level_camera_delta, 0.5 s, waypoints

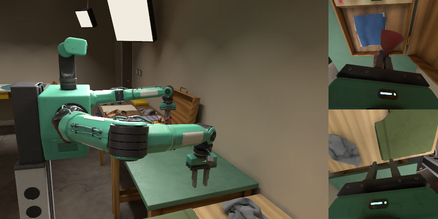R 158 508 872, 0 100 0, -95 0 -32, 36. L 37 482 1697, -1 100 0, 99 1 15, 4. Base. Camera 648, 1 24 97, 100 -3 0

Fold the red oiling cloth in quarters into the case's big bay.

R500500500 L536510551501479500497 B500500500
